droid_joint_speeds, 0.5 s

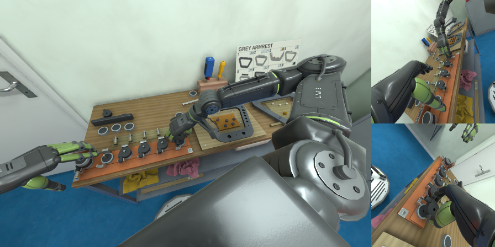R joints 100 67 -119 133 78 -35 -14, 350 -161 79, 16 -4 -99, 22 98 0, 43, tips 15 19 124, 23 77 125, 6 77 125, -10 43 56, -22 42 51. L joints 54 84 -52 134 114 -44 -31, 335 170 196, 10 -29 -95, -33 89 -31, 96, tips 15 12 123, 21 -106 124, 4 -106 125, -13 -107 122, -28 -104 102. Torso joints 411. Base. Head -30 52. Camera 86 -37 553, 53 -31 -79, -50 -87 0

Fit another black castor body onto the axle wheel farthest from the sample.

[-0.17, -0.03, -0.03, -0.05, -0.25, 0.10, 0.13, 0.71, 0.000, 0.000, 0.000, 0.000, 0.000, 0.000, 0.000, 0.000, 0.000, 0.000, 0.000, 0.000, 0.000, 0.000, 0.000, 0.00, 0.00, 0.00, 0.00, 0.00, 0.00, 0.00, 0.00, 0.000, 0.000, 0.000, 0.000, 0.000, 0.000, 0.000, 0.000, 0.000, 0.000, 0.000, 0.000, 0.000, 0.000, 0.000, 0.000, 0.000, 0.000, 0.000, 0.00, 0.00]
